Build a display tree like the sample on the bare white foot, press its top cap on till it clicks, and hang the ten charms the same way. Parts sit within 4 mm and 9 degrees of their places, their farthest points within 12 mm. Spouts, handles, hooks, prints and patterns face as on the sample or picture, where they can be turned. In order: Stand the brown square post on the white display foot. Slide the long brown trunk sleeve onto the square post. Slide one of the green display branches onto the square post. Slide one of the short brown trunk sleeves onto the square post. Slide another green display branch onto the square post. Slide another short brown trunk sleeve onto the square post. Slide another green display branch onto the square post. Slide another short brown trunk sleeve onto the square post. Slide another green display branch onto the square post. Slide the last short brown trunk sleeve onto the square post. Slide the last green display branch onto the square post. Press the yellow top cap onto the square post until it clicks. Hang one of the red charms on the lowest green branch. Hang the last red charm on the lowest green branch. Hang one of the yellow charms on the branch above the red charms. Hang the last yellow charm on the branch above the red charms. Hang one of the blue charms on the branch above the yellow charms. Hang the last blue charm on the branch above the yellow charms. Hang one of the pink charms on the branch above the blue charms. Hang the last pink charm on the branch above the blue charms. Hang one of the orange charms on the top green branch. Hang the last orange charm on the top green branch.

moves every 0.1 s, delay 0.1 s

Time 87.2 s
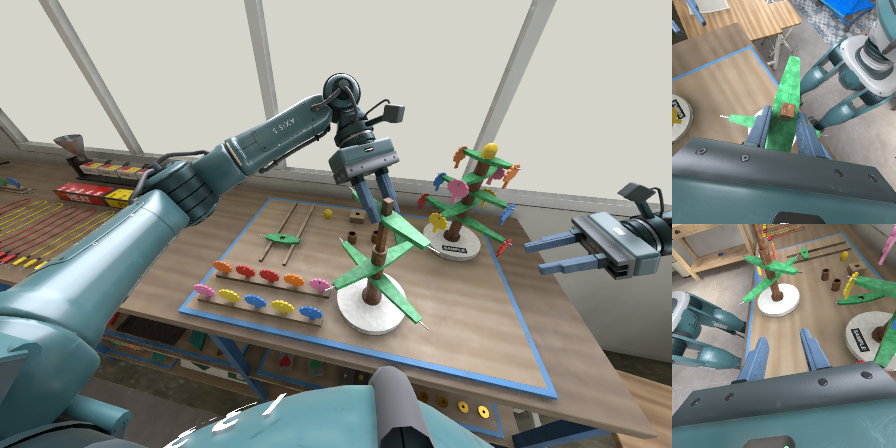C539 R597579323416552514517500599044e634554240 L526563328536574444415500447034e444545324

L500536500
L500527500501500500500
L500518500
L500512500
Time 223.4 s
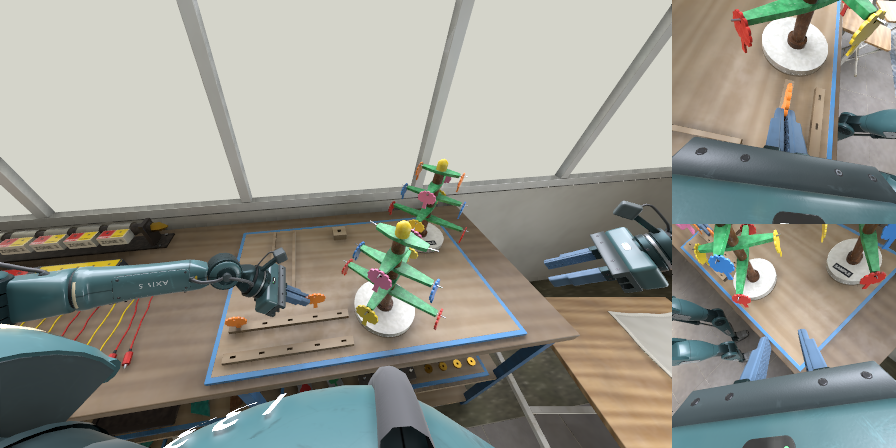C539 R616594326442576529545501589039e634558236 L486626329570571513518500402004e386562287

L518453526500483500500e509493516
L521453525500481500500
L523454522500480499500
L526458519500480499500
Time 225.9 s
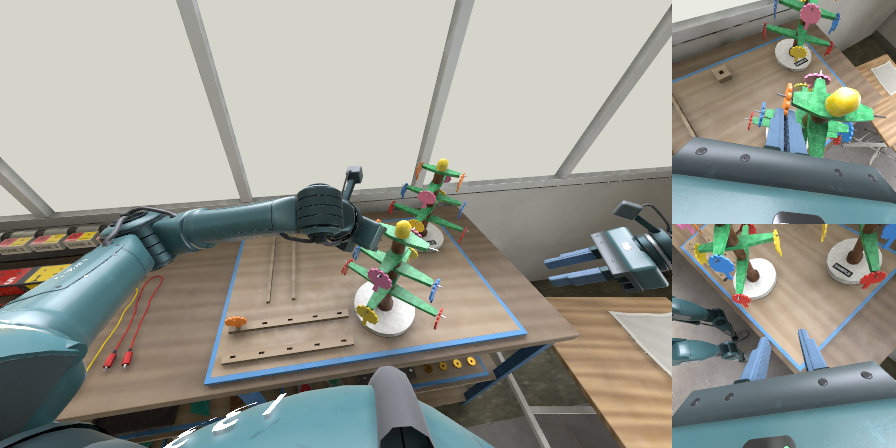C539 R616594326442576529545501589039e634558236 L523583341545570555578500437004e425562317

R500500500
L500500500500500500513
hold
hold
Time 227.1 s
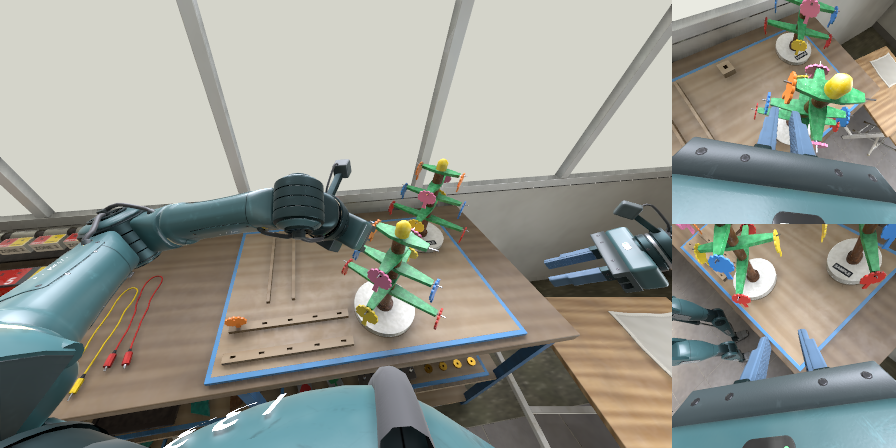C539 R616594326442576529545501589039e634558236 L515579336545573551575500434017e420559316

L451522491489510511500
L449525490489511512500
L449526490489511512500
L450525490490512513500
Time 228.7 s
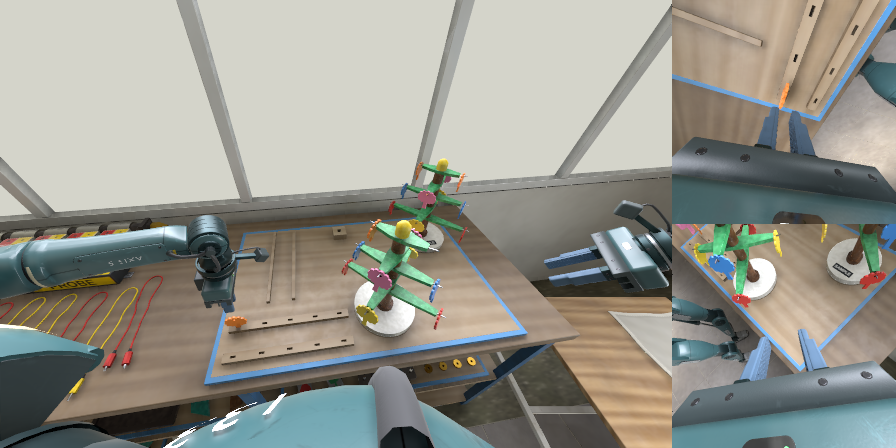C539 R616594326442576529545501589039e634558236 L439623321486599497519500402017e383552286

L481524498499505509500
L490518499499502505500
L497510500
hold
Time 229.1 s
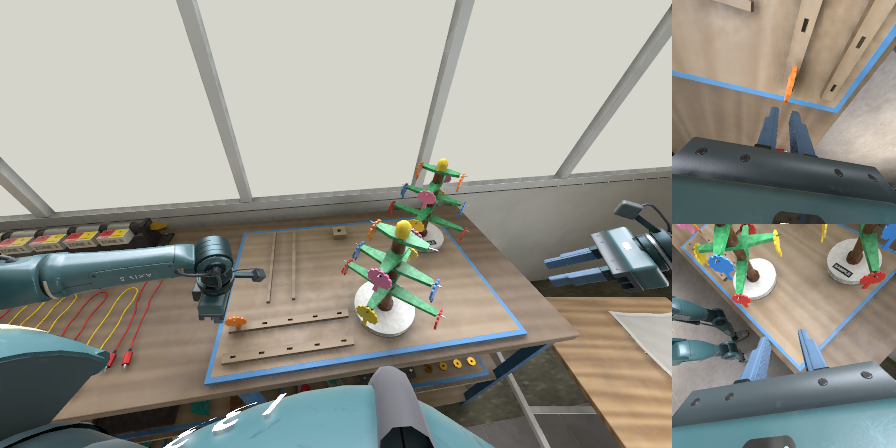C539 R616594326442576529545501589039e634558236 L432632320474597496513500401017e384555286

hold
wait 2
L499505500500501499500
L498511500
L498517500499500499500
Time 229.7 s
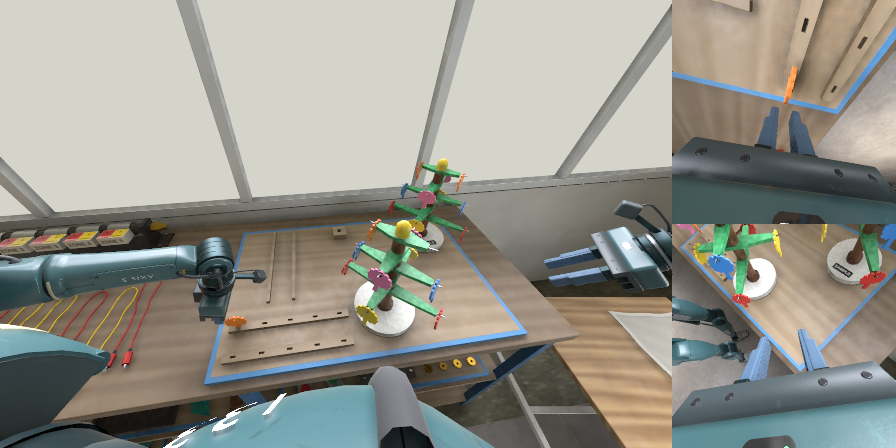C539 R616594326442576529545501589039e634558236 L432633320475597497512500401017e384556286

L499519500
L500517500
L500512500
hold
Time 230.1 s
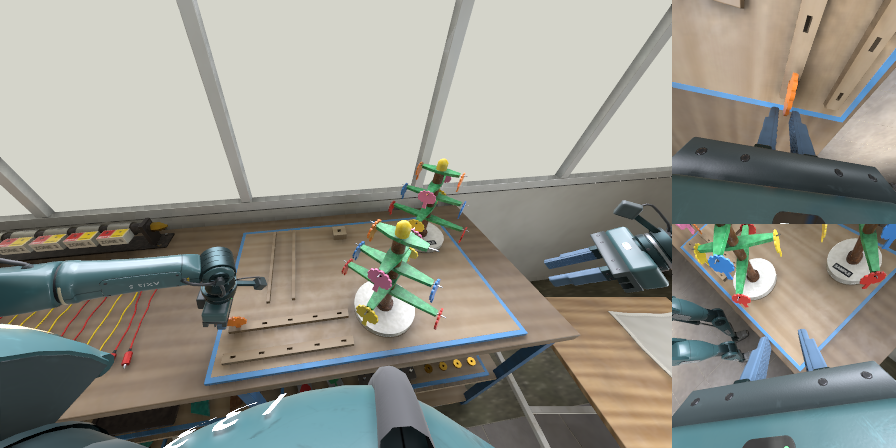C539 R616594326442576529545501589039e634558236 L431640320476597496512499401017e385558287

hold
L500500500
L500500500500500500484
hold
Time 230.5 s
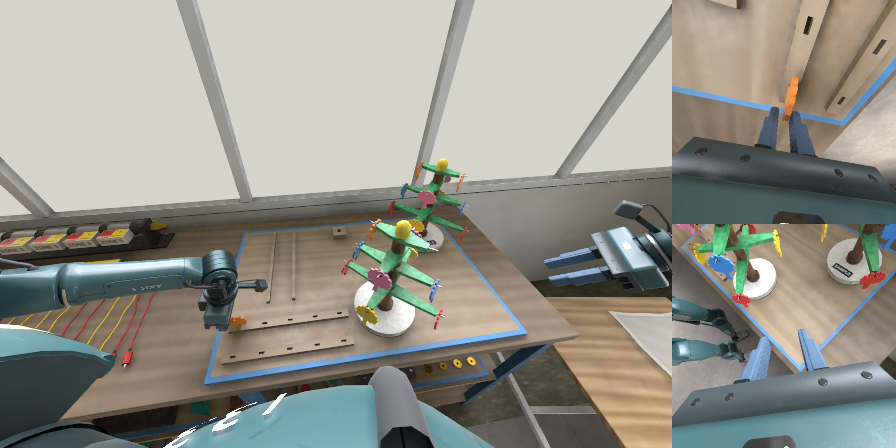C539 R616594326442576529545501589039e634558236 L431642320476597496512499401016e385559287

hold
hold
hold
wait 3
L500492500
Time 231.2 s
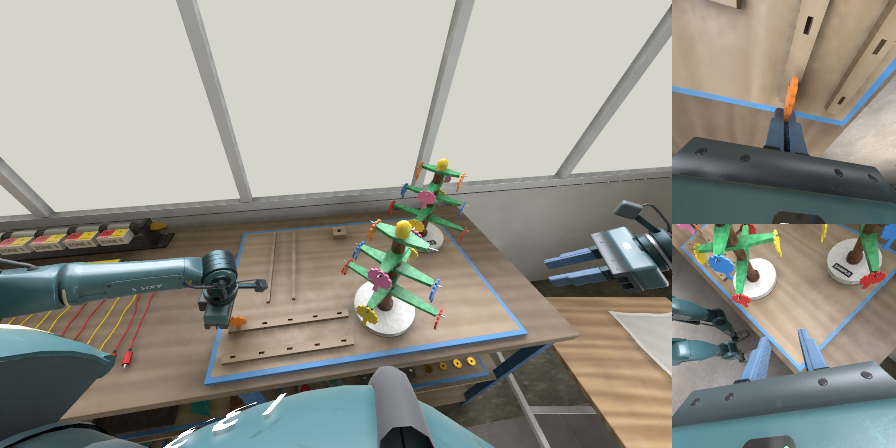C539 R616594326442576529545501589039e634558236 L431642320476597496512499401004e385559287

L501483500500501500500
L504475499500502500500
L509471497500504500500
L519474495500509499500
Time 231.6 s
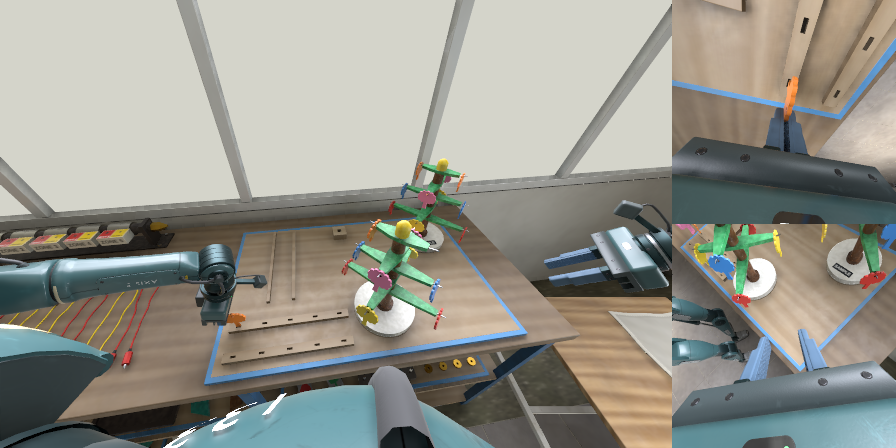C539 R616594326442576529545501589039e634558236 L432636319476597496511499401004e384557286

L529482492500514499500
L537487491500517499500
L540488490500518500500
L542489489500519499500e523509524
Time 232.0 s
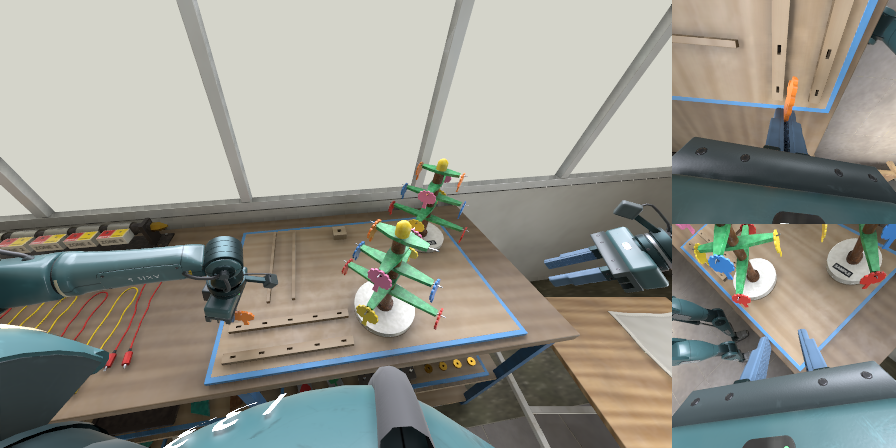C539 R616594326442576529545501589039e634558236 L443627317477597501493499400004e387557290

L543489489500519499500e525508525
L543489490500519499500
L542489491500519499500
L542489491500520499500
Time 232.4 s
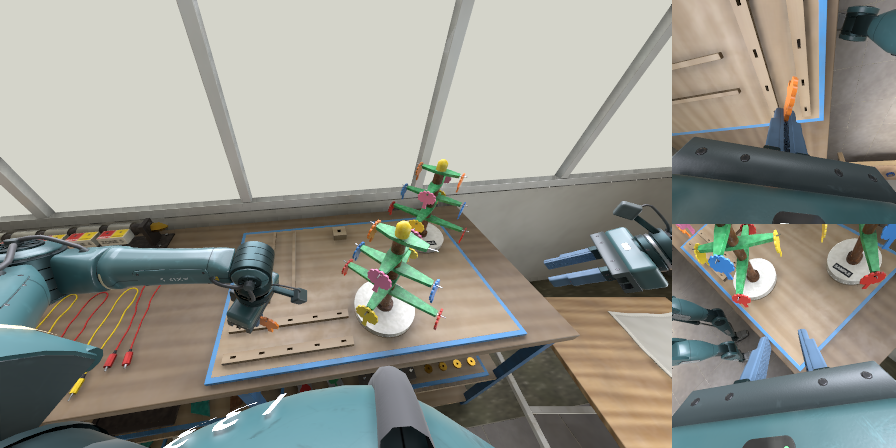C539 R616594326442576529545501589039e634558236 L460623312479597507467499406004e398562300

L542489491499520499500
L543489492499519499500e537502524
L542488493499519498500e539492524
L542488493499519498500e538484524
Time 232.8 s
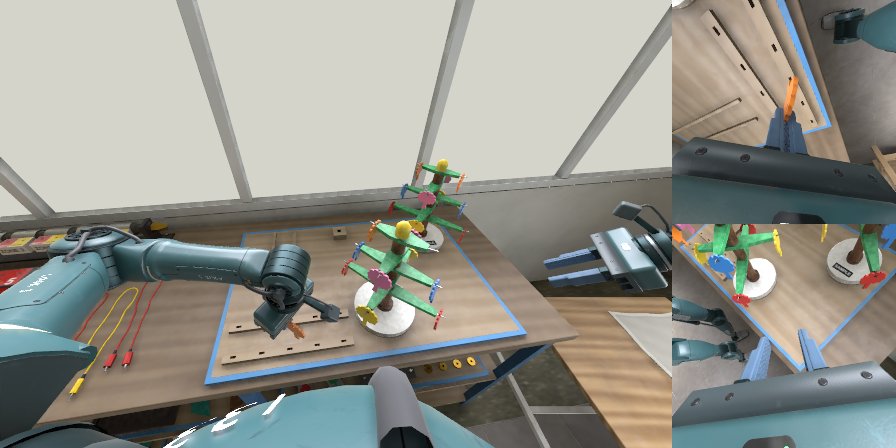C539 R616594326442576529545501589039e634558236 L478618309483598512442500419004e412565310

L542488494499519499500e540481522
L542488495499520499500e541486517
L542488495499520499500e539490513
L542488496498519499500
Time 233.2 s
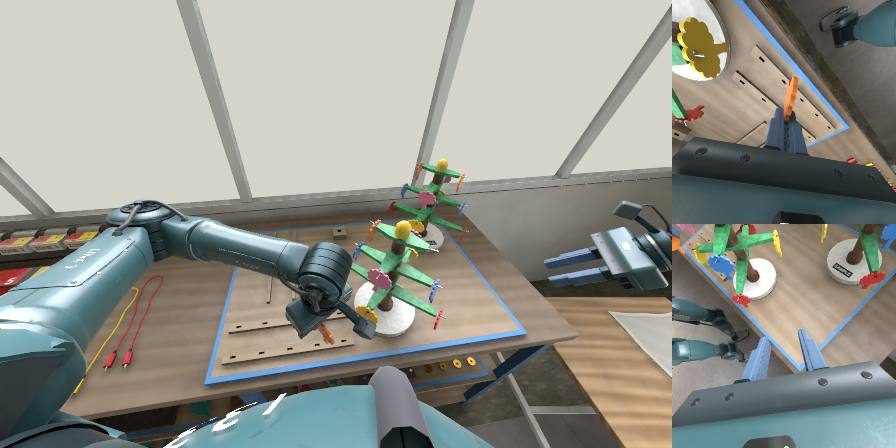C539 R616594326442576529545501589039e634558236 L495613306488598515421500438004e429558319

L542487497499519499500
L543487498499519499500
L544486499499519499500
L545486500499520499500
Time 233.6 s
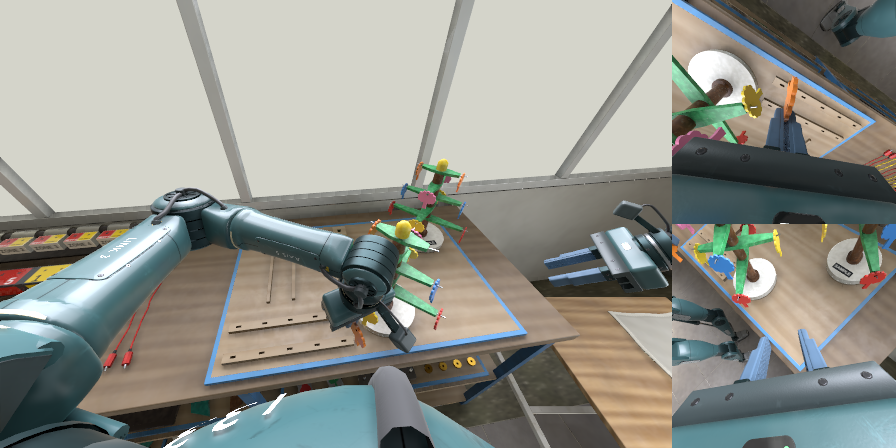C539 R616594326442576529545501589039e634558236 L512608305493598516407500462004e446555322

L546486501500520500500
L546486502500519500500
L546485504501519499500
L543484506501519499500
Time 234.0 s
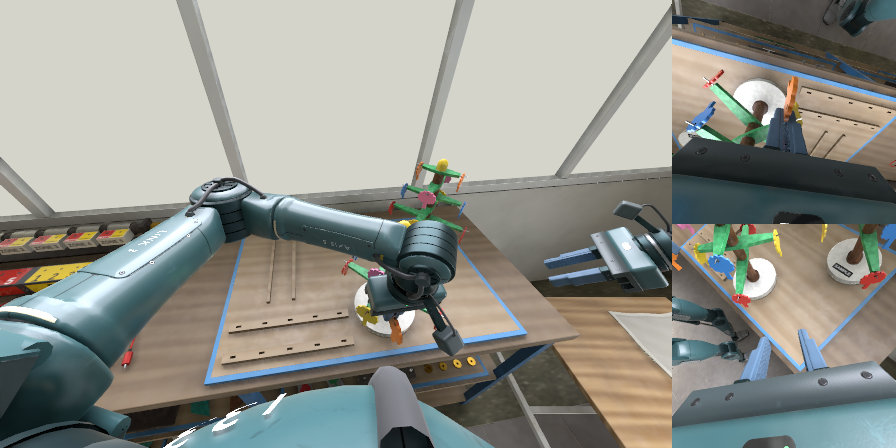C539 R616594326442576529545501589039e634558236 L531602305497599517401499490004e462550322

L540484509501520499500
L536484512501520499500
L533483514502520499500
L528482517503519499500
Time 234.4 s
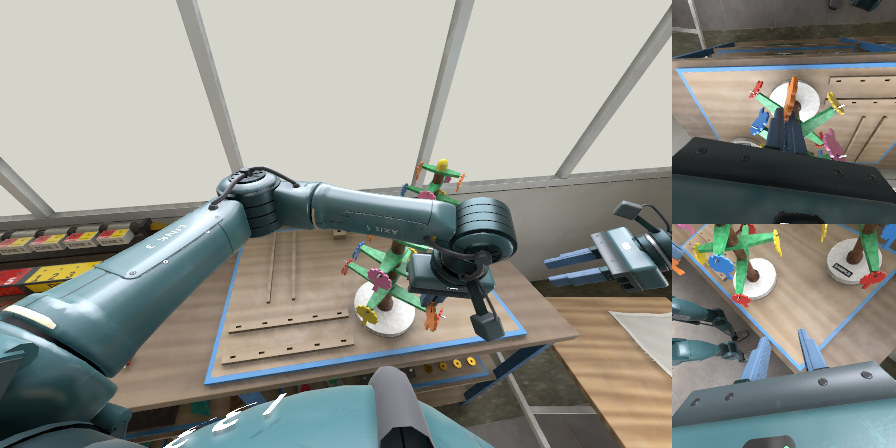C539 R616594326442576529545501589039e634558236 L548596309503598518402500518004e474545319

L525482519503519499500
L521482521503519499500
L518482522503519498500
L512484522503516498500
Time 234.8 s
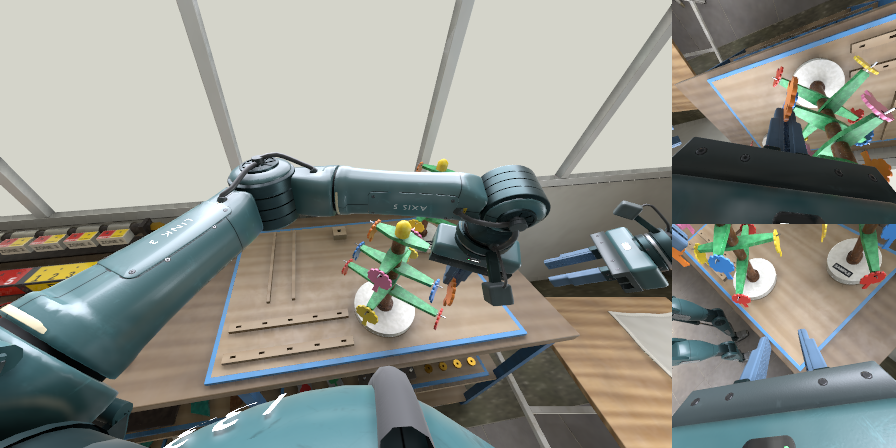C539 R616594326442576529545501589039e634558236 L559588317509598520410500544004e480539317

L507487520502513498500
L500493517501509499500
L495497514501505499500
L495499508
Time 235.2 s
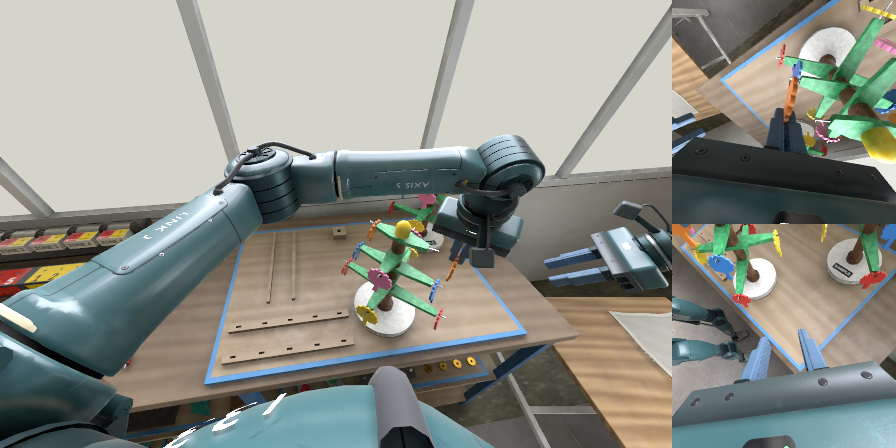C539 R616594326442576529545501589039e634558236 L562583325515597520420500560004e479537318

L497500502
hold
hold
hold
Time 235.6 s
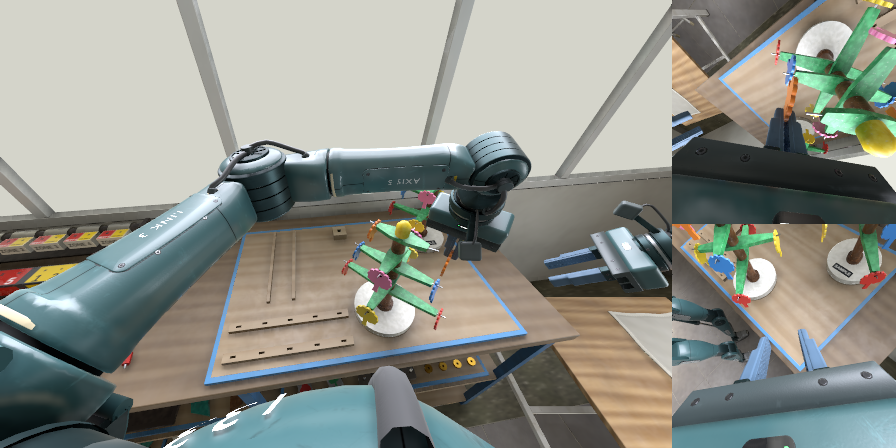C539 R616594326442576529545501589039e634558236 L561583327516597520421500562004e477537318

L497500504
L494499507
L492499509
L491500508501501500500
L492501507
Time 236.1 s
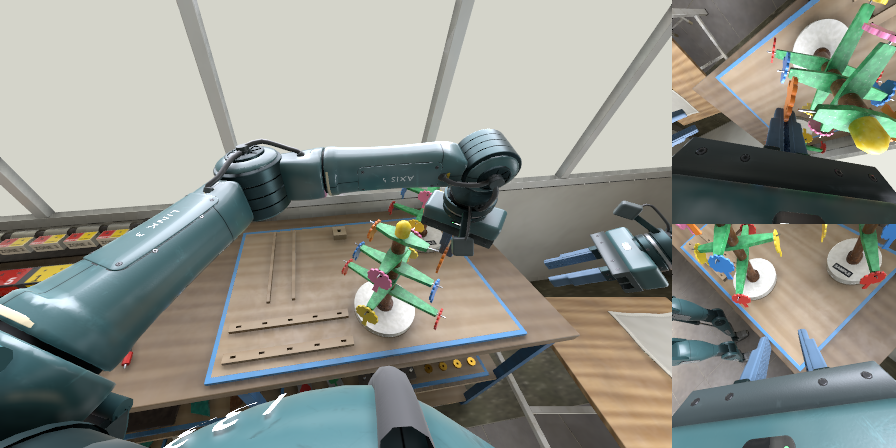C539 R616594326442576529545501589039e634558236 L559583329516597520421500561004e475537319

L492502506e492506503
L493502506e494506502
L493503506
L495502504
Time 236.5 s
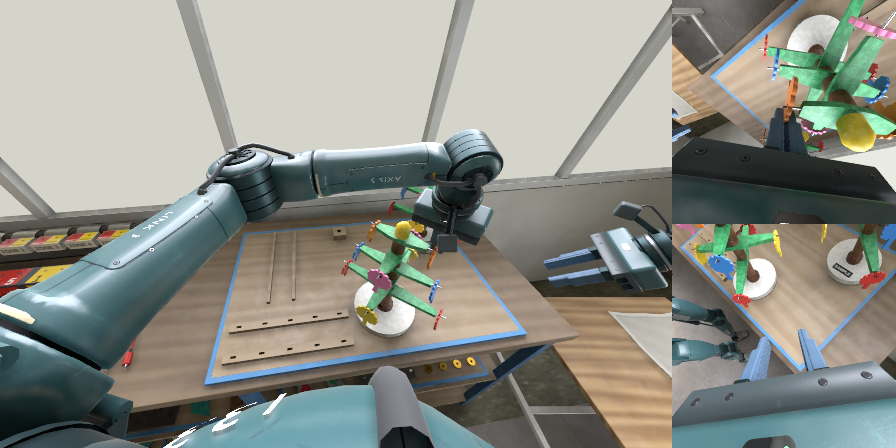C539 R616594326442576529545501589039e634558236 L556584332516596521422500562004e472538320

hold
hold
hold
L500500500500500500512
hold
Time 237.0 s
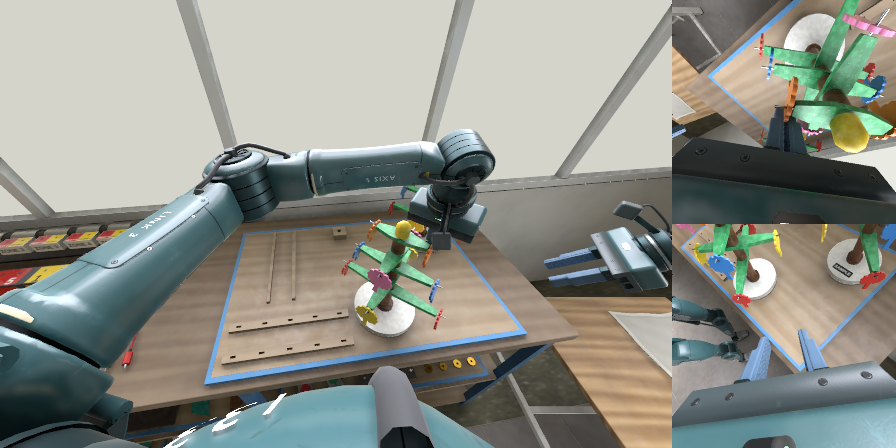C539 R616594326442576529545501589039e634558236 L554584333516596521422500562004e471538321

hold
hold
L500496499
L498489497
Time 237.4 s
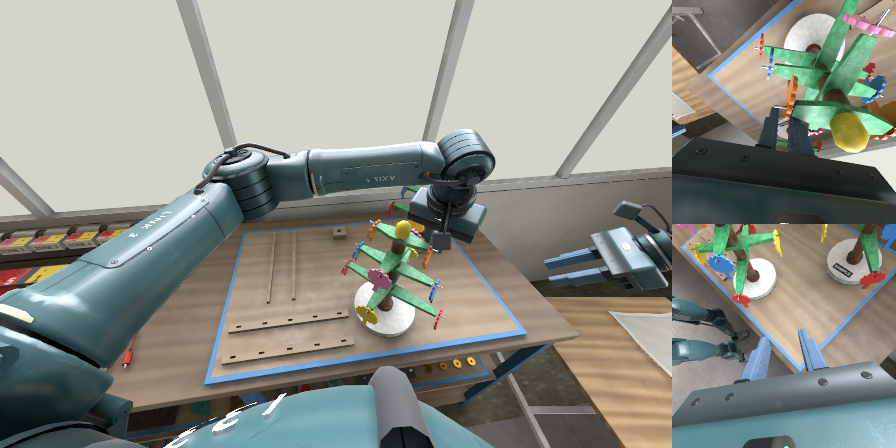C539 R616594326442576529545501589039e634558236 L554584333516596521422500562016e471538321

L496479495500499500500
L492471493499498500500
L488470492499495501500
L482476492498491501500
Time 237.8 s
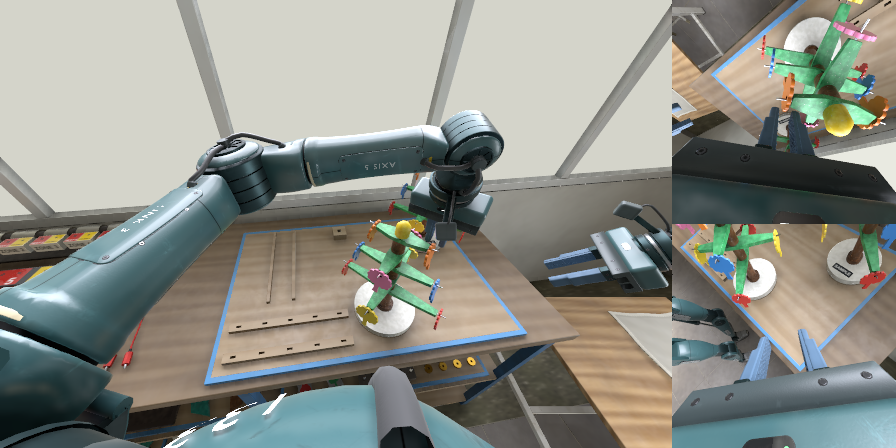C539 R616594326442576529545501589039e634558236 L553576331516597521421500561016e470534321

L477483493497487502500
L472489495497484502500
L470494497497482502500
L468498499496481502500e477492503
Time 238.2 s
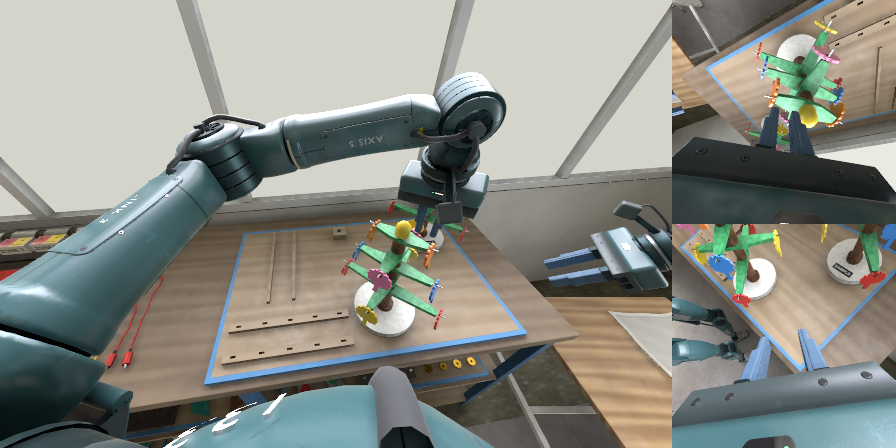C539 R616594326442576529545501589039e634558236 L544568328510597520412500547016e465530322

L467500502496481501505e476489502
L466502504496481501500e473494502
L465504506496481501503
L465505508495481501500
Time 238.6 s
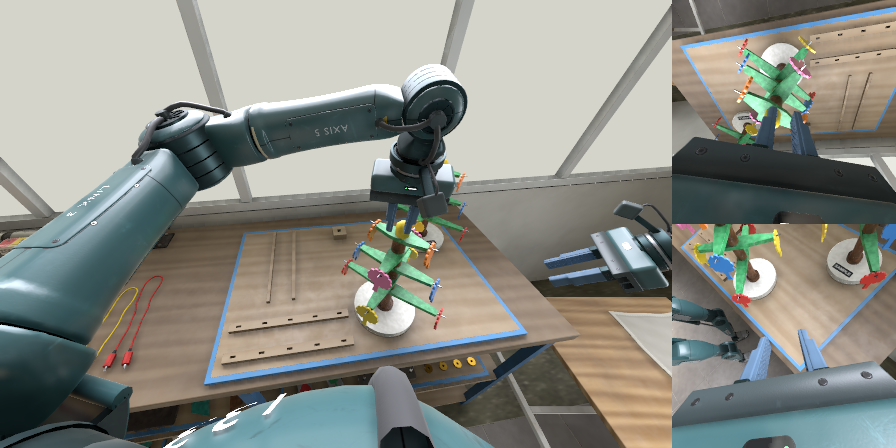C539 R616594326442576529545501589039e634558236 L530568329504598517402500521021e454527323

L464506510495481500503e470501500
L464507511495481500500e467499498
L463507512496481500500e468501497
L464507513496482500500e468506496
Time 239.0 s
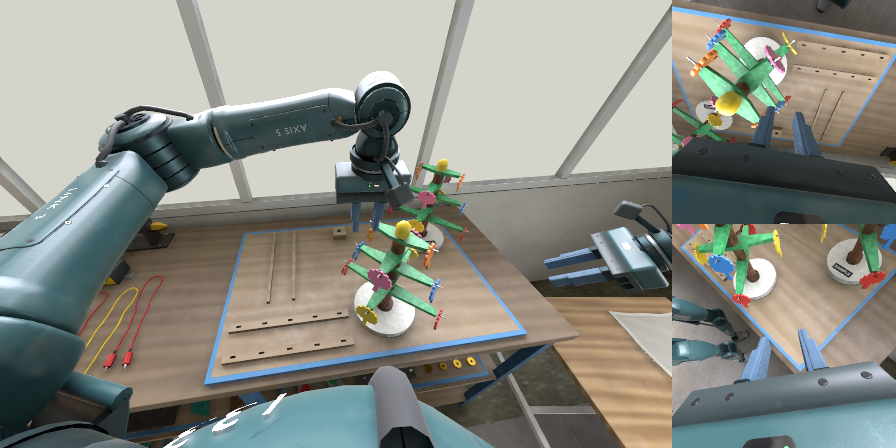C539 R616594326442576529545501589039e634558236 L515570333500599511400500493026e441528323

L464507514495482499505
L464507514495481499500
L464506515496481499503
L465506515496481498500
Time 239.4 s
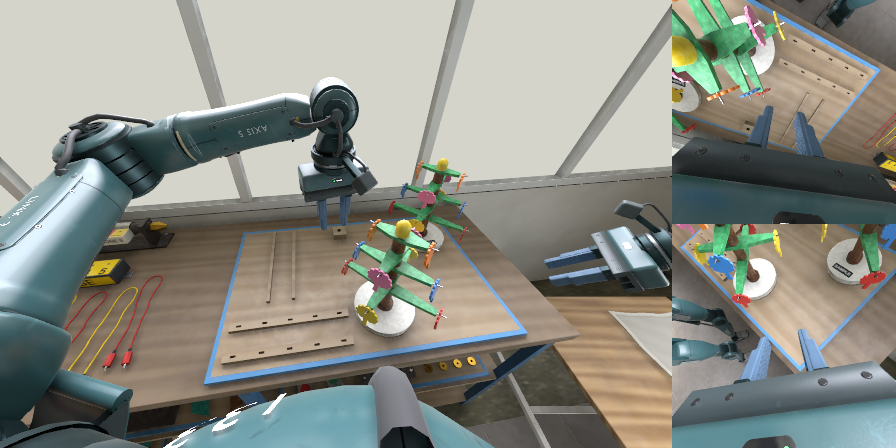C539 R616593326442576529545501589039e634558236 L500573338499600504406500467031e428530321

L465507516495481498503
L465507517495482497500
L465506518496482497500
L465506518496482497500
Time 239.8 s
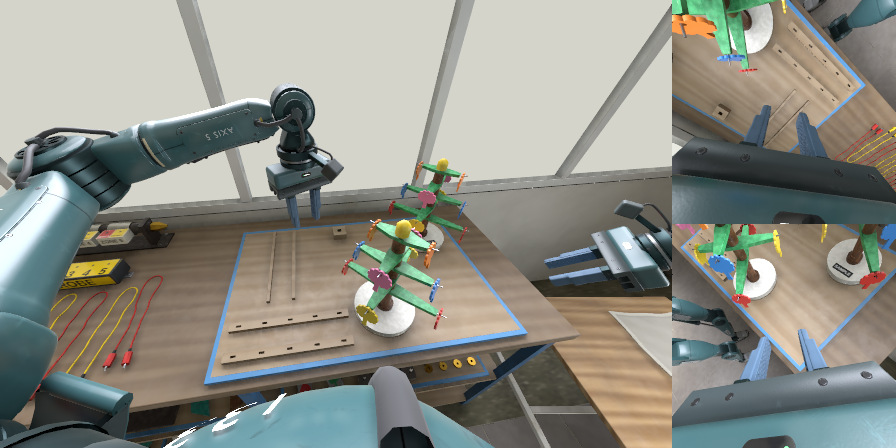C539 R616593326442576529545501589039e634558236 L486576345502600497418500443037e417534317

L464506519496481496503
L463505520496481496500
L462504520496482495500
L462504520497482495500
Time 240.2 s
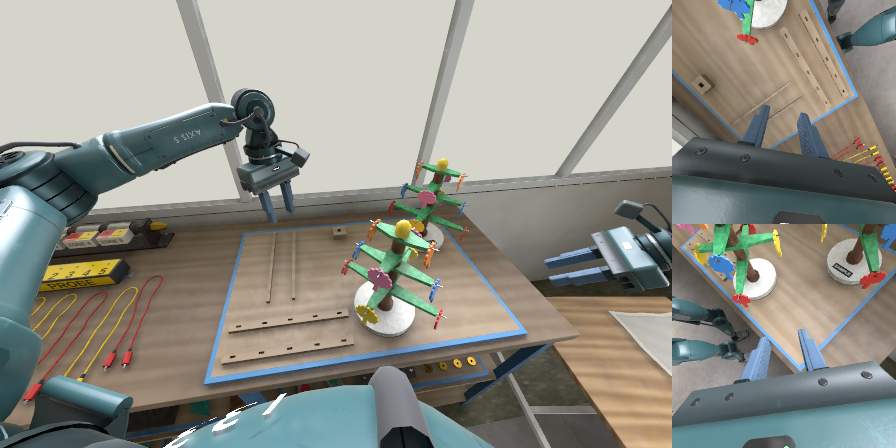C539 R616593326442576529545501589039e634558236 L471578353509599493437500423040e407536312

L463503520497483495500
L465502518497485495500
L472501515498488496500
L480501511499491497500
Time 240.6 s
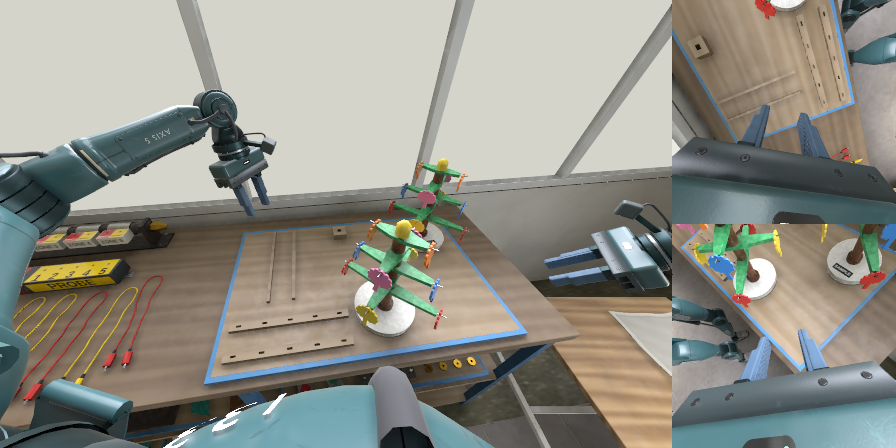C539 R616593326442576529545501589039e634558236 L455579361518598491457500410040e400538307

L489500506500495498500
L495500502
hold
hold
